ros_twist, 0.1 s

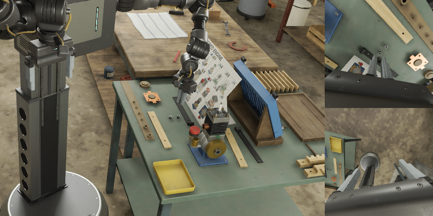R 477 -352 1391, 0 0 -100, 0 -100 0, 110. L 317 466 917, -1 -1 -100, -100 -3 1, 12. Base. Camera 1392 -956 2086, -52 63 -57, 69 71 15

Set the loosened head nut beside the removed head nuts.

right_twist: {linear: {x: 0.000, y: 0.000, z: 0.000}, angular: {x: 0.00, y: 0.00, z: 0.00}}
right_gripper: {position: 0.110}
left_twist: {linear: {x: -0.107, y: 0.034, z: -0.193}, angular: {x: 0.02, y: -0.01, z: -1.02}}
left_gripper: {position: 0.000}
cmd_vel: {linear: {x: 0.000, y: 0.000}, angular: {z: 0.00}}
